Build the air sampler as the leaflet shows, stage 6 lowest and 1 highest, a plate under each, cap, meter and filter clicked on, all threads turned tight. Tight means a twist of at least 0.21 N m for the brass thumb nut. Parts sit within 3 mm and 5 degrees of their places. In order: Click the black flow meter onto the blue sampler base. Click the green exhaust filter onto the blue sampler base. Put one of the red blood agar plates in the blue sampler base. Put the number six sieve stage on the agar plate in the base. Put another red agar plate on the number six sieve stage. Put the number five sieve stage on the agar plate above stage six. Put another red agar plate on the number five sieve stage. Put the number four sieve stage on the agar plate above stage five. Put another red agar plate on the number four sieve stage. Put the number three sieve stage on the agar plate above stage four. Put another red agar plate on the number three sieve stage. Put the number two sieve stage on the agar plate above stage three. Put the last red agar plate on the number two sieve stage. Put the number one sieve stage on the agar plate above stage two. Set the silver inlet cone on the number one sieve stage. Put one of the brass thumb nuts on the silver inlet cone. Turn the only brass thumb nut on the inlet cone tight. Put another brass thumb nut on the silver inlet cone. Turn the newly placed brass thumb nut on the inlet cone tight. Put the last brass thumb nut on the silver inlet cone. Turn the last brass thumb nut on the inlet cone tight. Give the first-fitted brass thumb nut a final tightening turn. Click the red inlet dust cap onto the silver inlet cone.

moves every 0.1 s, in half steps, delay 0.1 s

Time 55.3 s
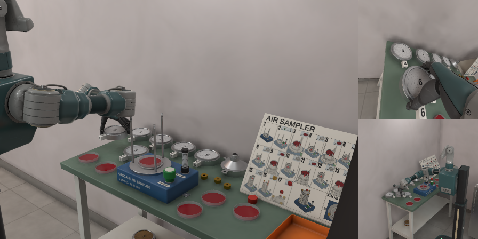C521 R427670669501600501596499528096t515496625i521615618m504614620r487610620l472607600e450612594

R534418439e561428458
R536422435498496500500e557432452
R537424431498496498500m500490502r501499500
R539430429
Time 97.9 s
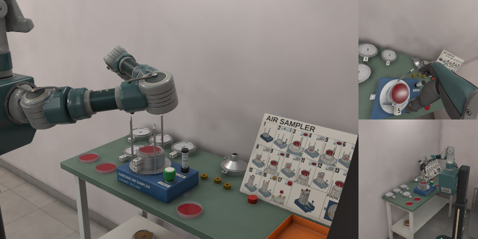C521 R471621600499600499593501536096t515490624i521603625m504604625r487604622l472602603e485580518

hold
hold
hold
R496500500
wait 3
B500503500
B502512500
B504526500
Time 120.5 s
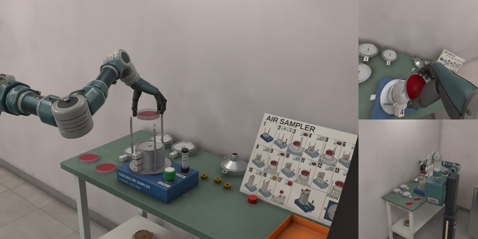C521 R471625601499600501593501537079t515499625i521592626m504595625r488591622l473592608e426595513

R498586502
R496590498t501516501
R496586498
R498570500
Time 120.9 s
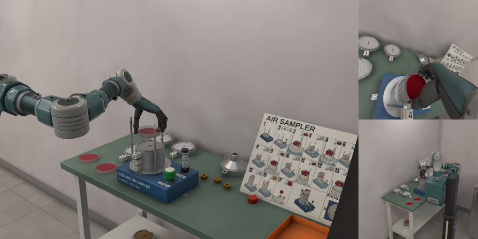C521 R471643601498600501593501537079t515499625i521592626m504595625r488591622l473592608e425595512

R498548500e500504502
R498524500e498506502
Re500504502
hold
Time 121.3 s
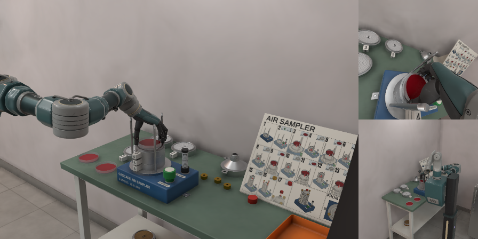C521 R471652601498600501593501537079t516499625i521592626m504595625r488591622l473592608e425596512

hold
R498502498498500498500
R500508498
R498512498498500498500
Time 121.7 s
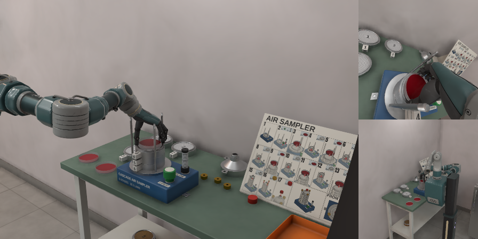C521 R472653601499600501593501537079t516499625i521592626m504595625r488591622l473592608e425596512

R498512498t500512501i500494500m500496500r500498500
R498512500t500504500i500498500m500499500r500499500
Rt500499500i500501500m500501500r500501500
Ri500502500m500502500r500502500l500501499
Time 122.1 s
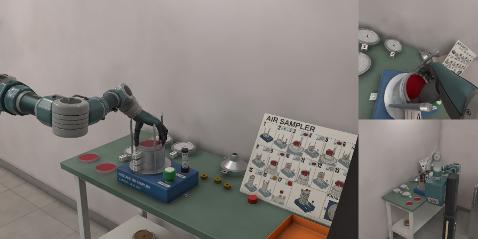C521 R472654601500600500593500537080t515498625i521592626m504594625r488591622l473592608e425596512

Rt500499501i500503501m500503501r500503500l500502499
Rt501498500i500503500m500503500r500503500l500504499
Rt501495499i500507500m500508500r500507500l500505498
Rt501493498i500507499m500508500r500509500l500509496
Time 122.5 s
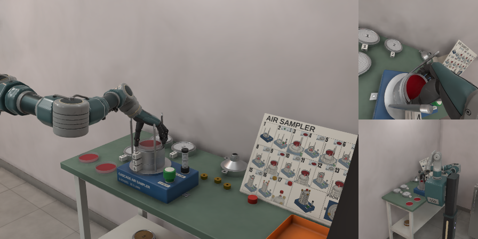C521 R472654601499600500593501537086t515496625i521596626m504598625r488594622l473595607e425596512

Rt501492498i500506499m500505500r500508500
Rt500494498r500505500
Rl499503498
Rt499501500
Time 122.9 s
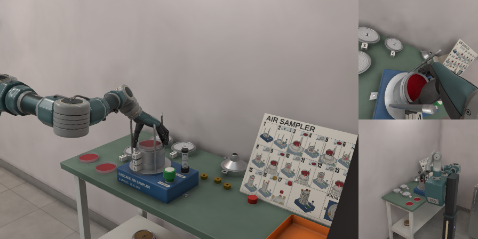C521 R472655601499600500593501537096t516487622i521602625m504604625r488603622l473602604e425596513

Rt499503501
hold
Rt500502501
R498494498
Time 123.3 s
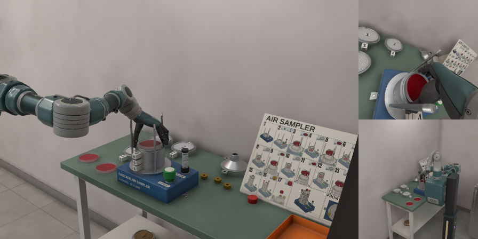C521 R472655601500600500593500537096t515489623i521602625m504604625r488604622l473600605e425596512

R498468498
R496438500
R496408500
R496392500t500499500i500503499m500501500r500502500l499504498
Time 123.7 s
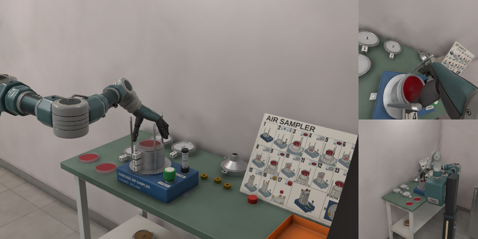C521 R472647601500600500593500537096t515490624i521602625m504604625r488604622l473600605e425596512

R496386500t500493497i500508496m500507498r500508497l499509495
R496384502500502500500t500488494i500514493m500513494r500511495l499512492
R494384506t500485492i500516491m500513493r500513492l500514489
R489394517500504500500t503485491i500517490m500512492r500514490l499514488
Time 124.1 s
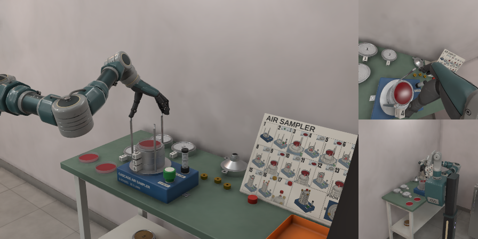C521 R472623601500600500593500536096t515481620i521609623m504613622r487613618l472608600e426595514

R479430542i500513491m500510493r500511492
R470474564500504500500t502494496i500508493
R467530570t497498498i500504495
R470572564500504498500t497500499i500503496
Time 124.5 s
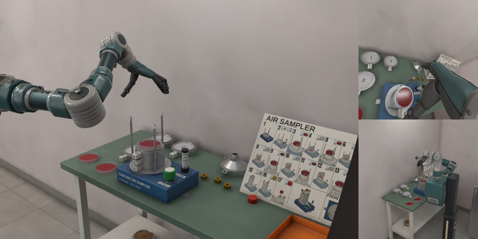C521 R468611609500600500594500534096t518469613i521622616m504624614r487625610l471620589e433591524

R472594556t498500499i500502497e512500527
R472596554500504500500e512500531
R474598552e515502537
R476598552502504498500e515504543
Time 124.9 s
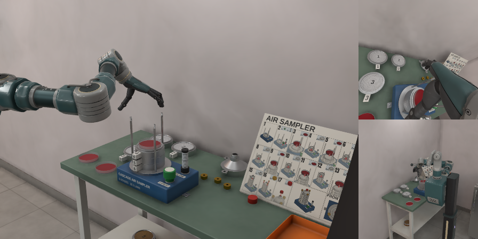C521 R463628622500600500595500531096t515469611i521624612m504625613r487625609l471621589e436591531

R475598550e517510549
R473596550502504500500
R474598552500504500500
R474596554
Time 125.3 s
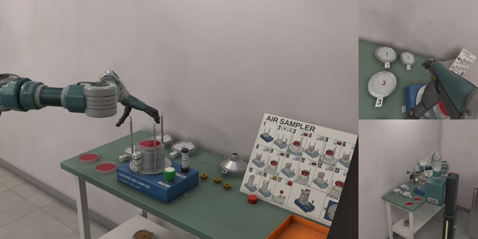C521 R457652634501600500596499528096t515469611i521625612m504625613r487625609l471621589e440593542

R472592558500504500500
R472586558502504500500
R474566554
R477544546502502498500
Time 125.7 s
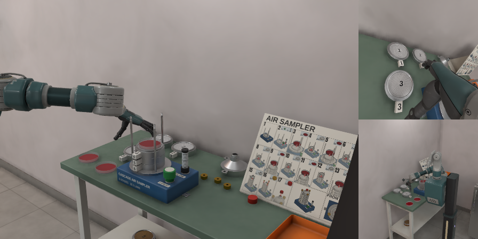C521 R453669645501600500596499526096t515469611i521625612m504625613r487625609l471621589e443599559

R484520527
hold
R498498498500500500500
hold
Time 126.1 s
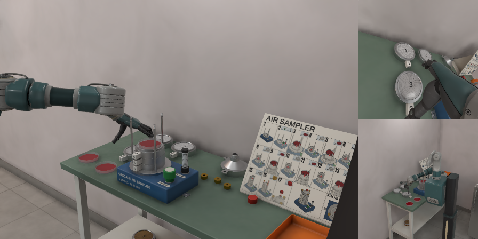C521 R450675651501600501597498525096t515469611i521625612m504625613r487625609l471621589e443602567

R498502500
R496520504
R495540508e497512520
R494552506e497514520
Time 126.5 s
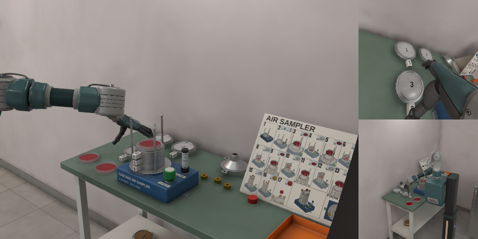C521 R450678652501600500597499526096t515469611i521625612m504625613r487625609l471621589e443603567

R494552502
R496544500
R498532500t500503502i500497502m500497502r500498502l501497503
R498516500t500505503i500495504m500494504r500495504l501495505
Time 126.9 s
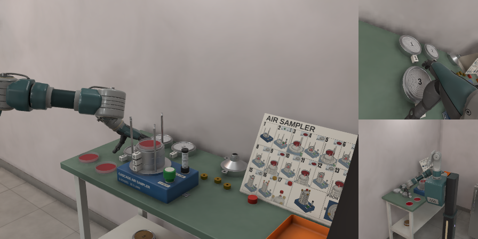C521 R449689652501600500597499526096t515469611i521625612m504625613r487625609l471621589e442606571

Rt500505503
Ri500496504m500495504r500495504l500496504
R498498498500498500500t500502501i500500499m500495503r500495504l500495504
Rt500501501m500495504r500495504l500495504
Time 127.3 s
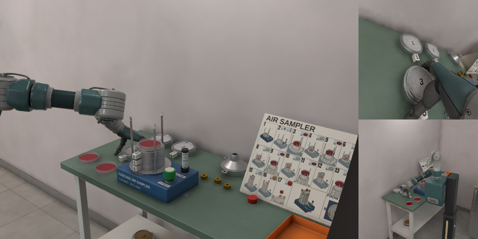C521 R449690652501600500597499526096t515474615i521620616m504619618r487620614l472615594e442607572

R498498498500502500500t500503502m500495503r500494504l500495504
R496498500500502500500t500504503m500500499r500494504l500495504
R496500500500498500500t500504503i500502499r500494503l500495503
R498500500500498500500t500504502i500503499m500502498r500493503l500495503
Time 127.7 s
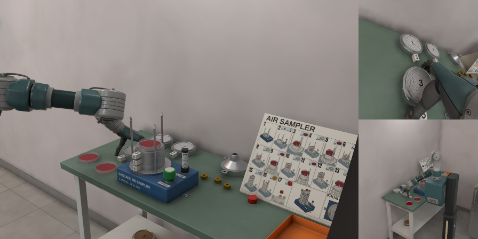C521 R449690652501600500597499526096t515477617i521621614m504615620r488613619l472609599e442607572

R498498498500502500500t500504502r500493502l500495503
R498498500500502500500m500501500r500499500l500498502
Rt500503502
Rt500503502l500499501
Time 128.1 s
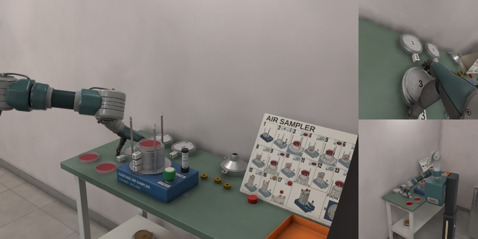C521 R449690652501600500597499526096t515481619i521624613m504617619r488608621l472604603e442607572

R498498498t500504503r500502500l501496502
Rt500505503l500496502
R498498498500498500500t500505502r500501500
R498498500500500500500t500507502l500502499
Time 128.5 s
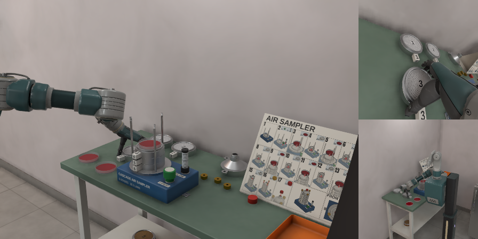C521 R449690652501600500597499526096t515486622i521624613m504617619r487610620l472600605e442607571

Rt500508502i500495502m500498500r500504497l500512492
Rt500518504i500490505m500495501
Rt501528504i500486506m500492502
Rt501529502i500488505m500492502
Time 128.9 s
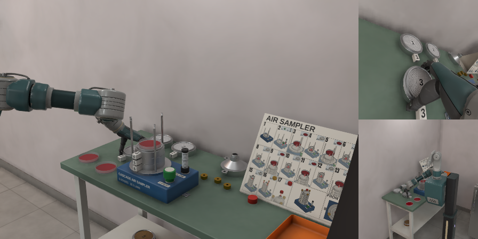C521 R449690652501600500597499526096t515496625i521617616m504616619r487613618l472610598e442607571

Rt500525502m501490503r500497501
Ri499489504m501489503
Rm501488503
R498494500
R498474498
R498446498500498498500
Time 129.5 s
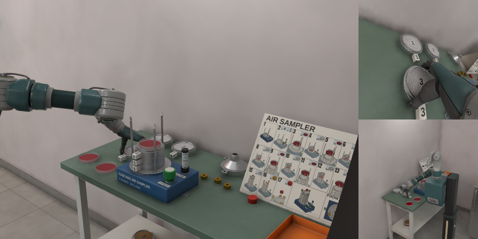C521 R449690652501600500597499526096t515498625i521617616m503617619r487613618l472611597e442607571

R498416496
R498396496500496500500
R501390490500496500500
R503390484500494500500
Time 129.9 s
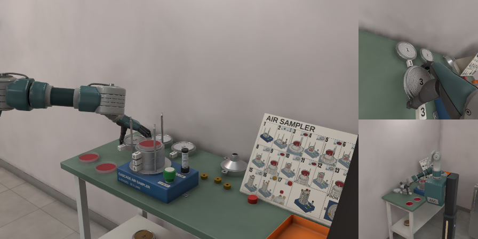C521 R450675652501600500596499527096t515498625i521617616m503617619r487613618l472611597e443601567

R504392478
R508392471500496500500
R511396463500494500500
R515400453
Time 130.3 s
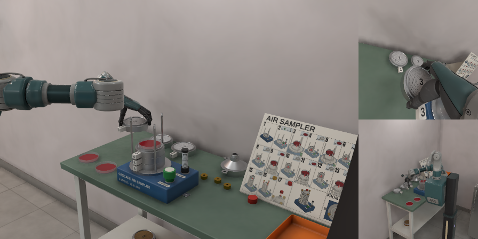C521 R451652647501600501595499530096t516498625i521617616m503617619r487613618l472611597e443594558

R518408443498496500500t498523502r501498501
R521416432498496500500
R525428422500496500500
R528440414500496500500r501500500
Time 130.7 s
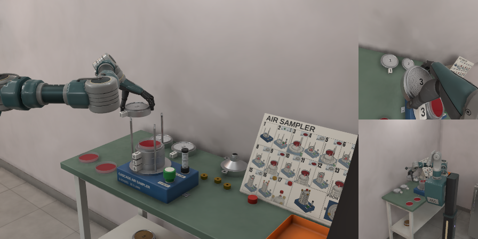C521 R455635638501600500594499533096t515498625i521617616m503617619r487613618l472611597e441590544

R532456408500496500500
R533468403500496500500
R535480399500496498500
R533490401498496498500
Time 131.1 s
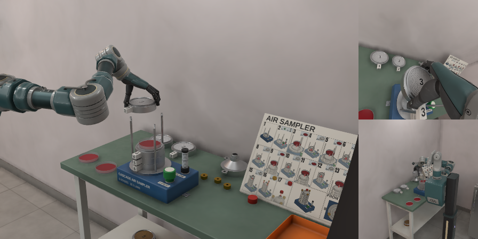C521 R461624619501600501593499536096t514498625i521617616m504617619r488614618l472611597e434592526

R528496416498496500500e453524435
R520498438t500523502m502488503r500498500e465524454
R510498467
R501498490
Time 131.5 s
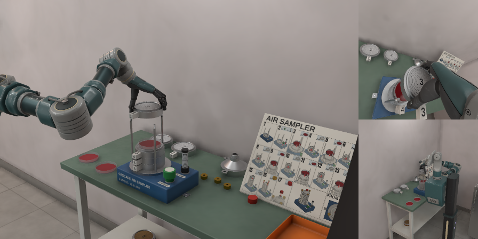C521 R469622599501600500592499539096t514498625i521617616m504617619r488614618l472611597e425596512

Rt501523502i498490504r500497501
hold
R498502500
R500520502498498500500
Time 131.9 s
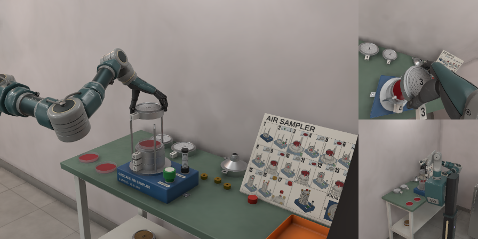C521 R469622598501600500592499539096t515498625i521617616m504617619r488613617l472611597e424597511

R500544504498496500500
R500568504498496500500
R498584500
R496588498
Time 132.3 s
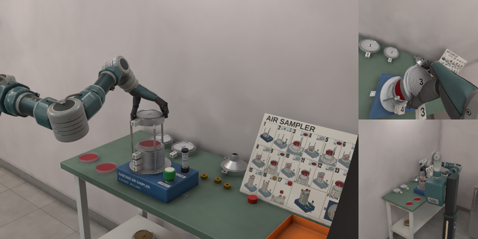C521 R470631599500600499591500541096t516498625i521617616m504617619r488613618l472611597e423597510

R496582500
R496566500
R498546500
R498522500
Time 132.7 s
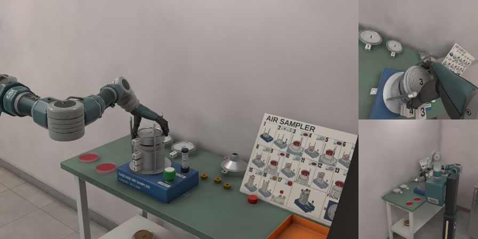C521 R470648598500600499591500541096t516498625i521617616m504617619r487613618l472611597e422596509

Rt498523502
hold
hold
R496502498
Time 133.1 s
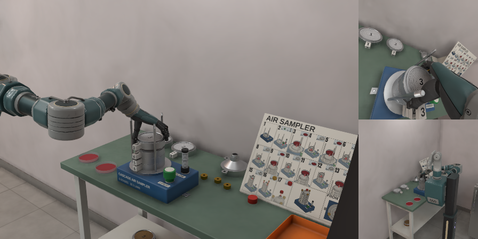C521 R470652598500600499591500541096t515498625i521617616m504617619r487613618l472611597e423596509

R494508498
R494512498e496508498
R496512500t499517502i499493503m501491502
Rt500506501i500498501m500497501r500499500
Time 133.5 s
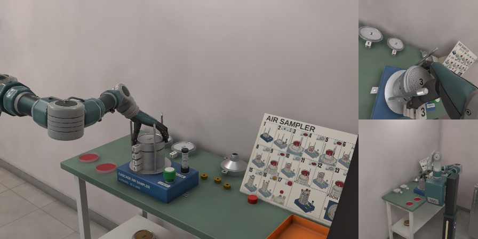C521 R469653598500600499591500541096t515498625i521617616m504617619r487613618l472611597e422597509

R496500498500502500500t500499500i500501500m500501500r500501500
R496500498t500499499i500501499m500501499r500502499l500502499
Rt500498499i500502498m500502498r500502498l500503498
Rt500498499i500502498m500502498r500503498l500503497
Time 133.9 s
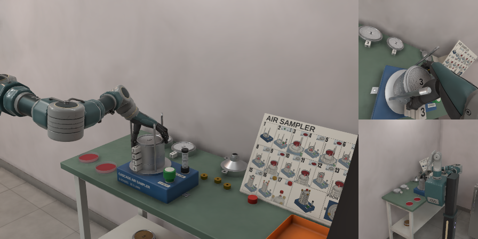C521 R469654598500600499592500540096t515496625i521619616m504618619r487614617l472612597e422597509

R498498500t500494498i500507495m500506496r500507495l500504496
Rt501482492i500508494m500505496r500508495l500504496
Rt502480491i500505496r500507495
Rt500483492i500501500m500501499
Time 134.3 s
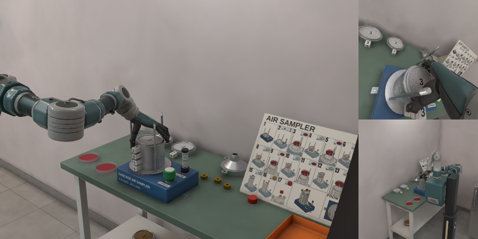C521 R469654598500600499592500540096t515489622i521625611m504623615r487620613l472614595e423597509

Rt499490494i500498502l499504497
Ri500497503
Rt499497498l499504496
hold
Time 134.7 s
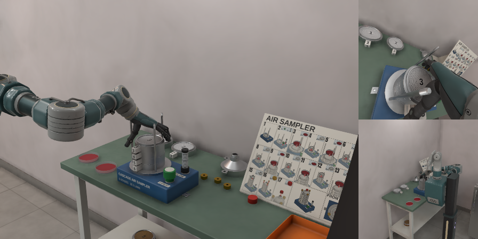C521 R469654598500600499592500540096t515471613i521625611m504624614r487624610l472618591e423597509

hold
R496470500
R496440500
R496412498
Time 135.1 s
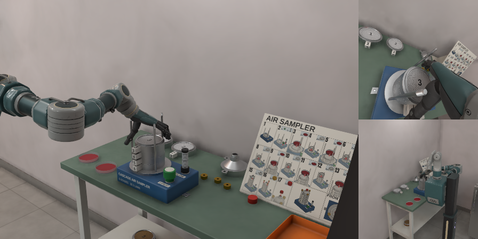C521 R469650598500600499592500540096t515470613i521623612m504624614r487624610l471620589e422597509

R496398498t500503501i500498502m500497502r500498502l501497503
R496390500500504500500t500507504i500492506m500491506r500493506l501492507
R494390502500510500500t500512507i500488508m500488508r500489508l501489510
R490392507500514500500t500509506i500487508m500488508r500488508l500489509
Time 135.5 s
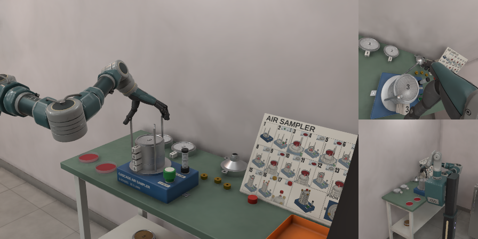C521 R469632598500600499592500539096t515472614i521621615m504621616r487622612l472617592e423596510

R481396511500516500500i500488507m500489507r500488507l500490507
R460416527500516500500t500503502i500496503m500495503r500495503l500496503
R439446542500518500500t500504502i500495502m500495502r500495502l500497502
R427496551500518500500t500507503
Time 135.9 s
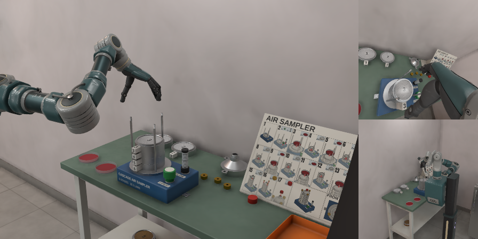C521 R465611601500600500596500529096t515482620i521608623m504608625r487608621l472605602e429593518

R425538551500516500500t500504501i500494502m500496501
R427566547500516500500t500499500i500502499m500499500
R431574545500516500500t500502501i500502500e519490545
R437578545500518500500t501512503i500498500m500497500e522490553
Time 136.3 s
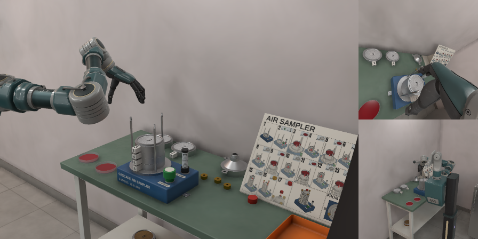C521 R449619613501600500599499515096t515486622i521600626m504604626r487606622l472604603e435591528

R439578544502518500500t501503501i500503499m500501500
R439582542502516502500i500504499
R439582540500516502500t500495499
R441582538
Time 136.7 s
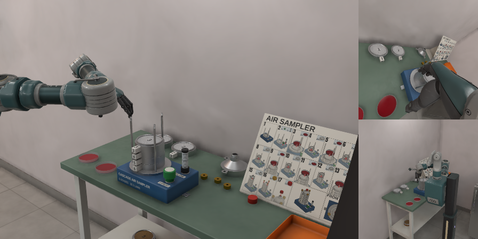C521 R436636622500600500600500503096t515490623i521604625m504605626r487606622l472604603e440589542

R441582540500504500500
R439582540
R439580542
R437578543
